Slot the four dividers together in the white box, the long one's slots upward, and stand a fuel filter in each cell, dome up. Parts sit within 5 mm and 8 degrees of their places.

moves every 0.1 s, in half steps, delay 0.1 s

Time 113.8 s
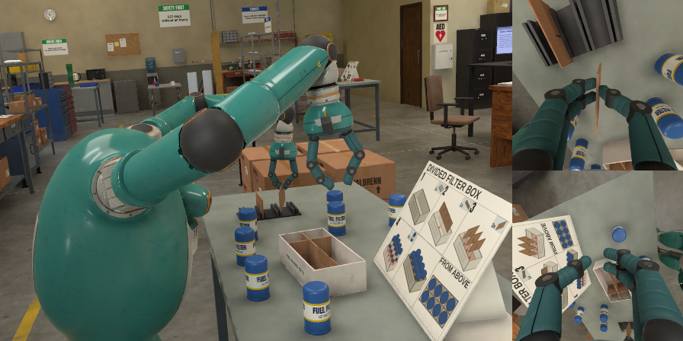C513 R533563487512599498401512512017t500482645i512516646m488516646e476534437 L515612664493600504597508476000t500508645i512493646m488493646e451545687

R473504429498508501500 L525486396502532499500e557488465
R482510453 L523484398500532500500
R491508475 L523486398500532500500
L523484398499532498500
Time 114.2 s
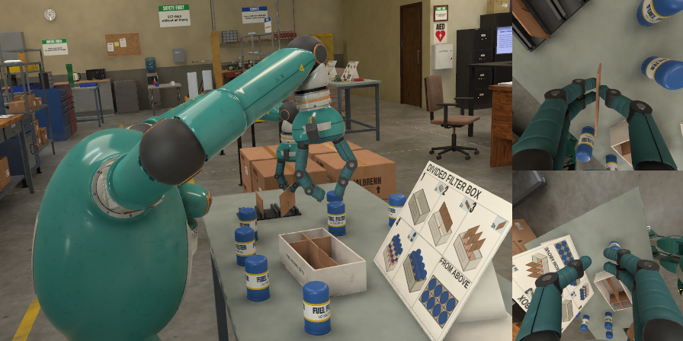C513 R528564473512599497402512517017t500482645i512516646m488516646e467535431 L521608642495600507588508453000t500508645i512493646m488493646e464544679

L525486396499532498500
L525486396500532500500
L523486396502532499500
L523484398501532497500e551488428
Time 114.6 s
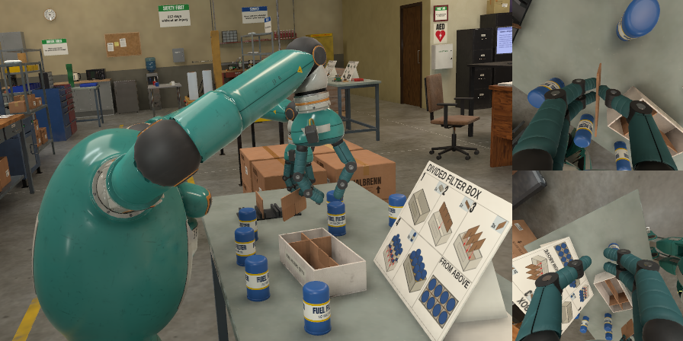C513 R528564472512599497402512517017t500482645i512516646m488516646e467535431 L526606622497600508576508436000t500508645i512493646m488493646e474543669

L523484398499532498500
L525484396499532498500
L523488396499532498500
L523488398501532497500
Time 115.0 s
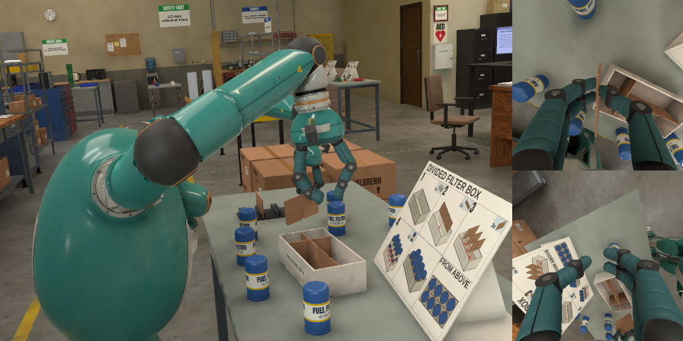C513 R528564472512599497402512517017t500482645i512516646m488516646e467535431 L531602599500600509559507419000t500508645i512493646m488493646e485542653

L523492398501532497500
L523496396499532498500
L520504406499526498500
L519514422499520498500
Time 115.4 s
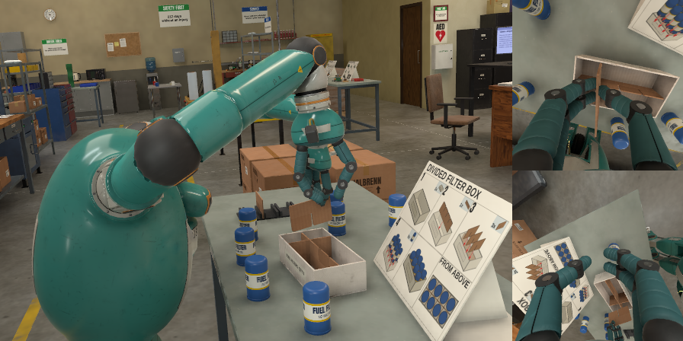C513 R528564472512599496402512517017t500482645i512516646m488516646e467535431 L537601574503600509535507407000t500508645i512493646m488493646e493543629

L513520451499512498500
L507522475
L501516493
L499510498
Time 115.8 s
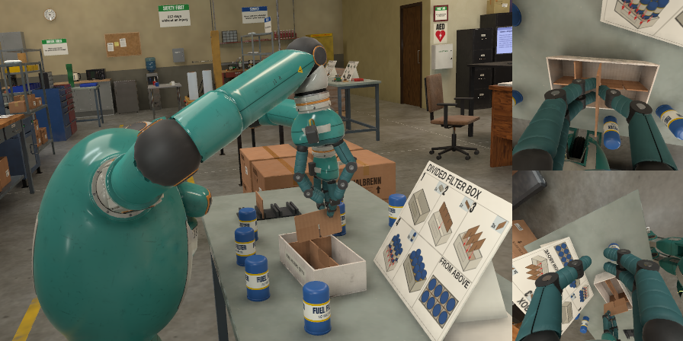C513 R528564472512599497402512517017t500482645i512516646m488516646e467535431 L539604565504599509529507404000t500508645i512493646m488493646e494545622

hold
hold
hold
L498508501503502501500
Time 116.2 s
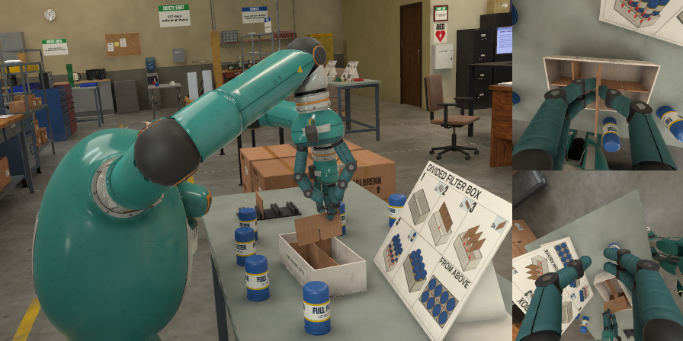C513 R528564472512599497402512517017t500482645i512516646m488516646e467535431 L539605565505600509529507404000t500508645i512493646m488493646e494546622

L498518501503504503500
L498522501
L498520501
L498516501
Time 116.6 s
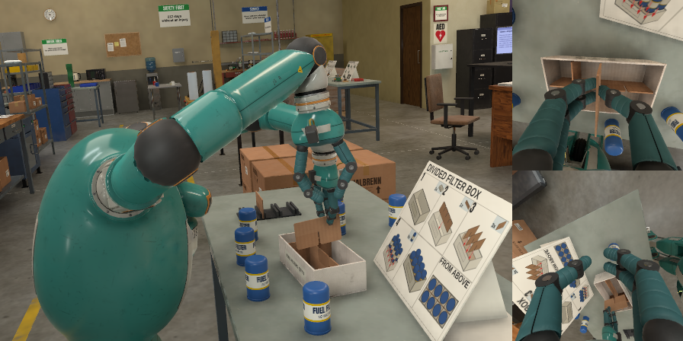C513 R528564472511599497402512517017t500482645i512516646m488516646e467535431 L539609565504599510527509404000t500508645i512493646m488493646e495547621

L498516501501500502500
L502526499499500507500
L504536500498500510500
L505544502497500508500
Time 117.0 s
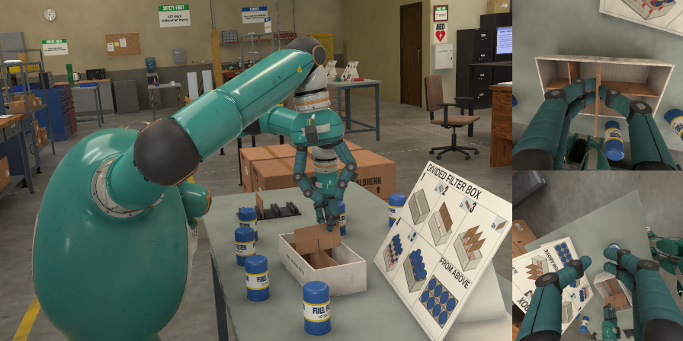C513 R528564472512599497402512517017t500482645i512516646m488516646e467535431 L539614565500600510527509404000t500508645i512493646m488493646e495550621

L503546503498500505500
L502548499
L500548500
L500538500
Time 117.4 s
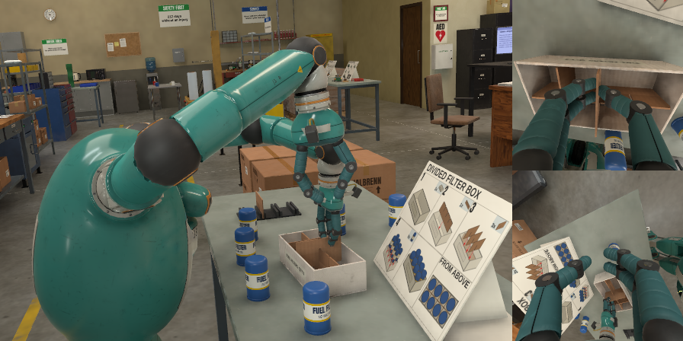C513 R528564472512599497402512517017t500482645i512516646m488516646e467535431 L539624565497600509526509404000t500508645i512493646m488493646e496556620

L500526500t500490495i500508496m500509496
L500514500t500497499i500503499m500503499
Lt500501500i500499500m500499500
R500500500 Lt500502500i500498500m500498500
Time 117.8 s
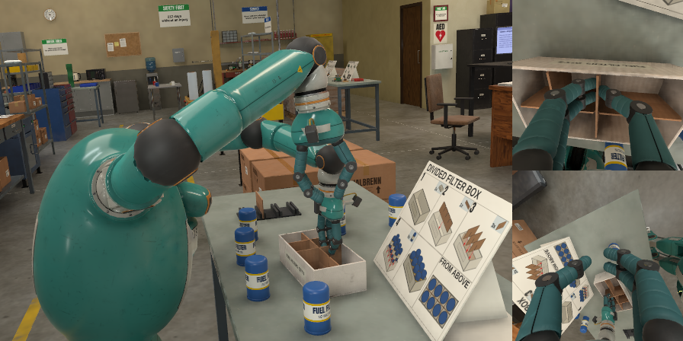C513 R528564472512599497402512517017t500482645i512516646m488516646e467535431 L539628565497600509526509404000t500509645i512492646m488493647e496559620

Lt500503500i500497500m500497500
Lt500504500i500496500m500496500
Lt500508500i500493500m500492500
Lt500506500
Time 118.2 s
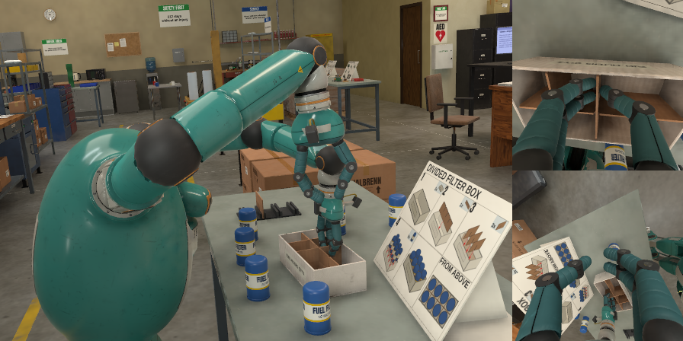C513 R528564472511599497402512517017t500482645i512516646m488516646e467535431 L539629565497600509526509404006t500512645i512489646m488490647e496560620

hold
hold
hold
hold
L500478500
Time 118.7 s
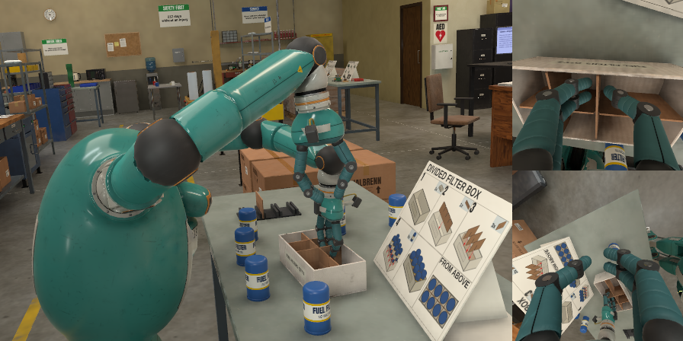C513 R528564472512599497402512517017t500482645i512516646m488516646e467535431 L539629565497600509526509404016t500517645i512484646m488484647e496560620

L501454502500498500500
L499428507500488500500
L493416518500478500500t500503500i500497500m500497500
L484416544500474500500
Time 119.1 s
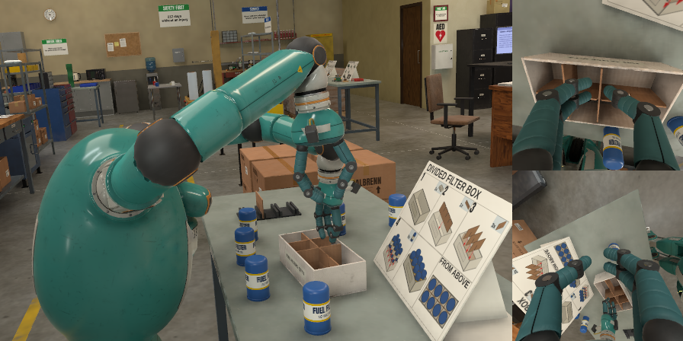C513 R528564472512599497402512517017t500482645i512516646m488516646e467535431 L539617567497600508532509406017t500518645i512484646m488483647e496555621

L477428569500470500500
L471450589500468500500
L467472599501468502500e470472596
L466492602501470502500
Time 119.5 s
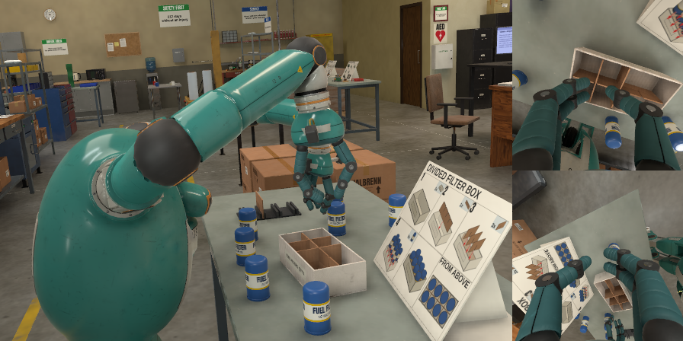C513 R528564472511599497402512517017t500482645i512516646m488516646e467535431 L532604585496600507555508417022t500520645i512481646m488481647e490544641

L466500602501470502500
L465508605499468503500
L465510605500468500500
L465512605500468500500
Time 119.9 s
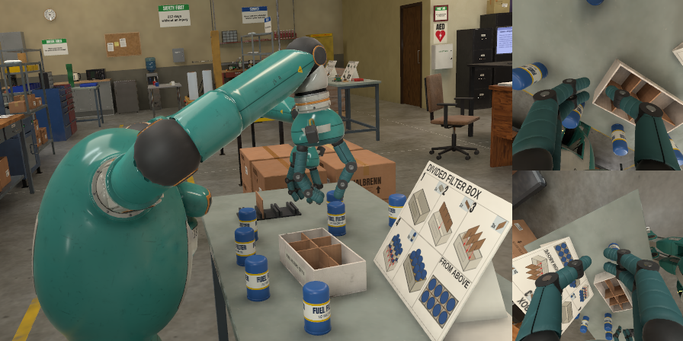C513 R528564472512599497402512517017t500482645i512516646m488516646e467535431 L526604605494600505571508430022t500520645i512481646m488481647e483543657

L465510605501468502500
L467510604501468502500
L467512604501468502500
L467512604500470500500e427496558
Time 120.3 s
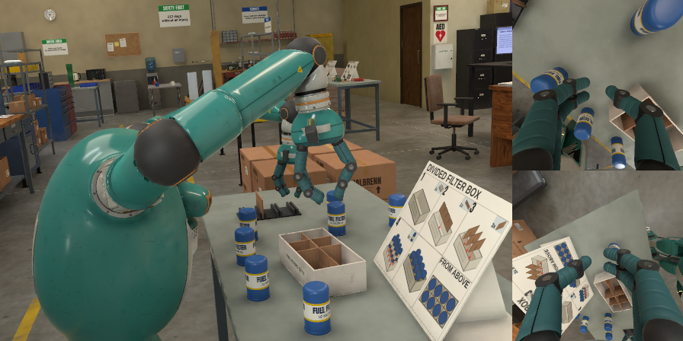C513 R528564472512599497402512517017t500482645i512516646m488516646e467535431 L517607630493600504587508451022t500520645i512481646m488481647e465544677

L465510605500470500500e425494552
L464510603500468500500e424496546
L464512603501468502500
L467510604500468500500
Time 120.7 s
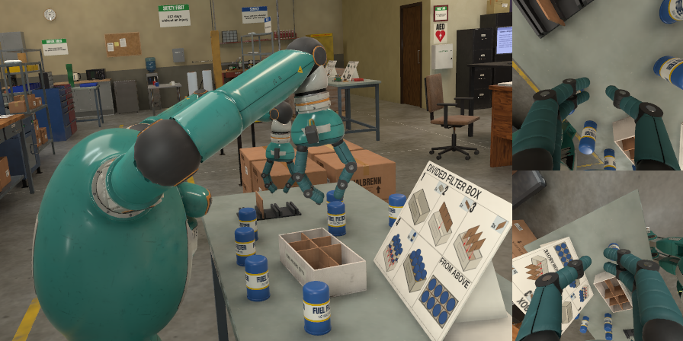C513 R528564472511599497402512517017t500482645i512516646m488516646e467535431 L510609650492600502595508470022t500520645i512481646m488481647e453543686

L467510604500468500500
L465510605500470500500
L465510605503470501500
L467512604503468501500
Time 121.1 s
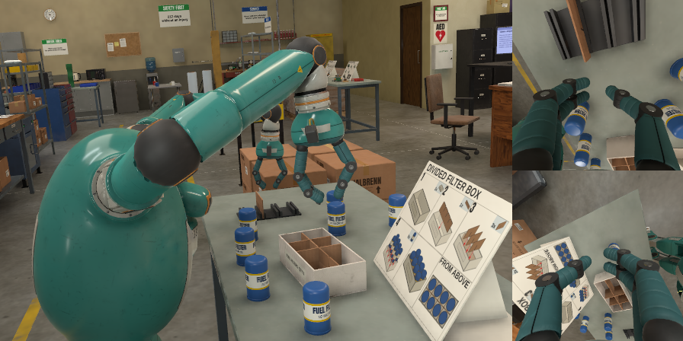C513 R528564472512599497402512517017t500482645i512516646m488516646e467535431 L502611673492600500599508493022t500520645i512481646m488481647e437544692

L468512601500470500500
L467514595500474500500
L470516583502480499500
L482516558502488499500
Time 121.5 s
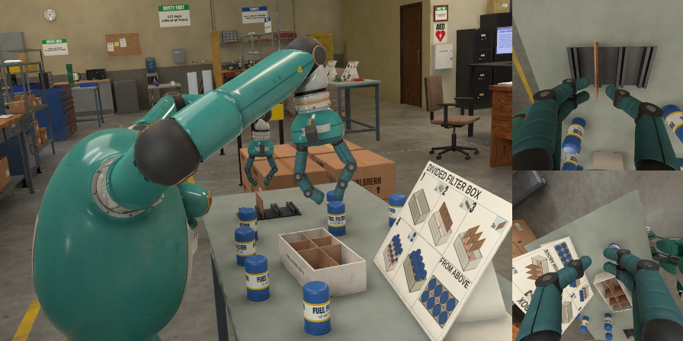C513 R528564472512599497402512517017t500482645i512516646m488516646e467535431 L495614694492600498599508514022t500520645i512481646m488481647e427544695

L490516533
L495512513500498500500
L498508505
hold
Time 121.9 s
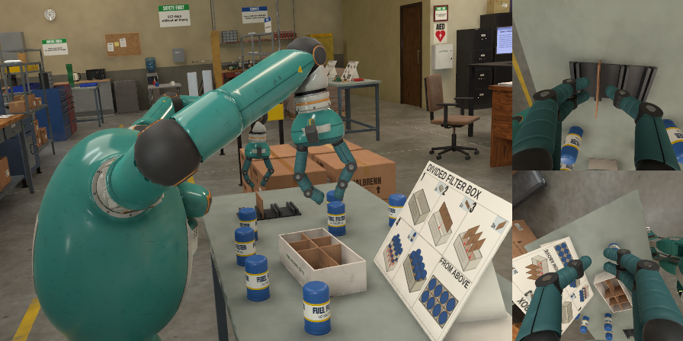C513 R528564472511599497402512517017t500482645i512516646m488516646e467535431 L493617700492600498598508519022t500520645i512481646m488481647e424544695

L502502499
hold
hold
L499512498t500501500
L497524497501500502500t500497499i500502499m500503499
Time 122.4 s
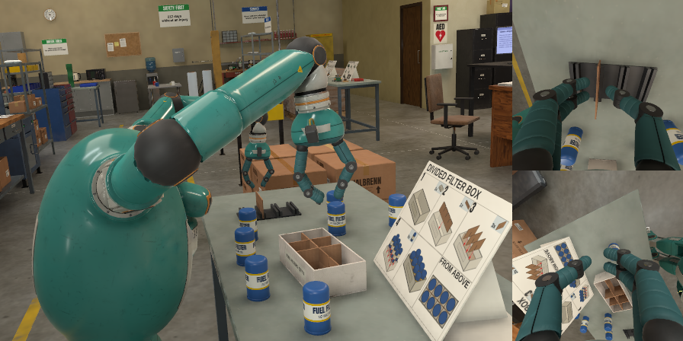C513 R528564472512599497402512517017t500482645i512516646m488516646e467535431 L493617700492600498598508519022t500520645i512481646m488481647e424545695

L497532497t500498500i500503500m500503500
L497536499t500496500i500504500m500505500
L500534500t500497501i500503501e506500499
L500526500t500497500i500504500m500505500
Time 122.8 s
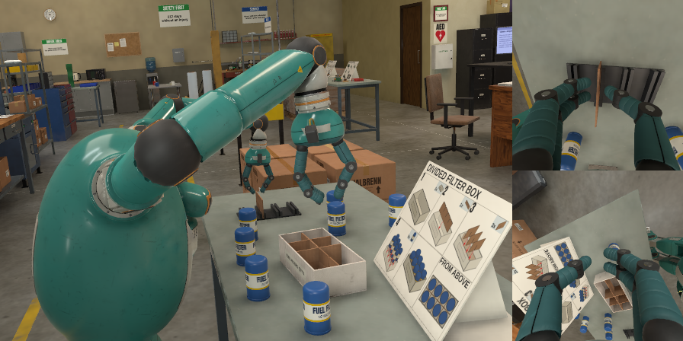C513 R528564472512599497402512517017t500482645i512516646m488516646e467535431 L492625700491600499598509519016t500518645i512484646m488484647e426546695

L500512500t500496500i500504500m500505500
L500506500t500496500i500505500m500505500
Lt500496500i500504500m500505500
L500500500t500496500i500505500m500505500
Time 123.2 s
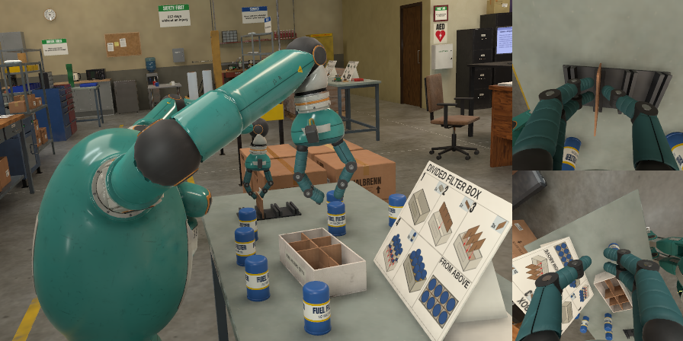C513 R528564472512599497402512517017t500482645i512516646m488516646e467535431 L492627700491600499598509519009t500514645i512488646m488489647e426546695

Lt500496500i500505500m500505500
Lt500496500i500505500m500505500
Lt500500501i500502500m500501500
Lt500495498i500504498m500505498
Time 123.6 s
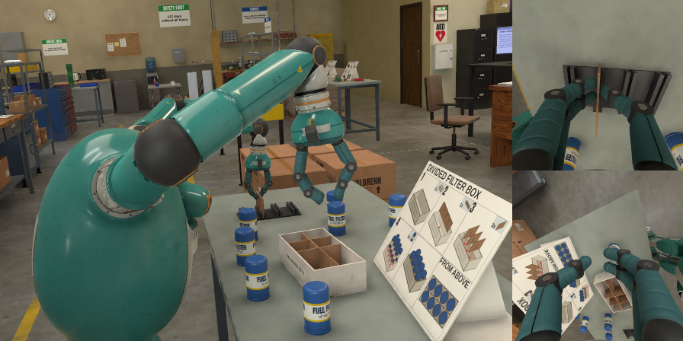C513 R528564472512599497402512517017t500482645i512516646m488516646e467535431 L492627700491600499598509519000t500510646i512493647m488493647e426546695

Lt500489494i500507496m500509495
L500486500501502502500t500485492i500510495m500511494
L500466500
L505454487500506500500i500510496m500511495
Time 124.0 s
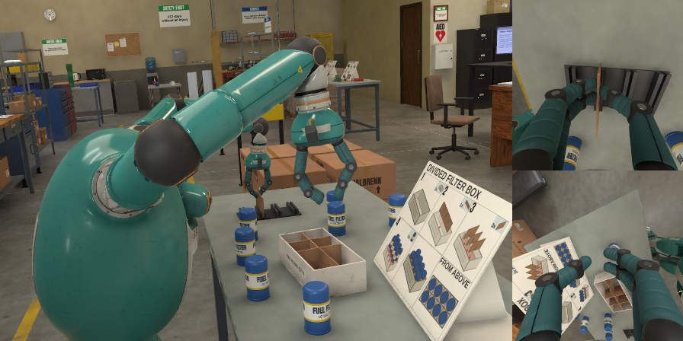C513 R528564473511599497402512517017t500482645i512516646m488516646e467535431 L492625700491600499598509518000t500509645i512494646m488494646e426546695

L512456467500512500500
L519464439500518500500
L528472414500524500500
L532480399502528499500
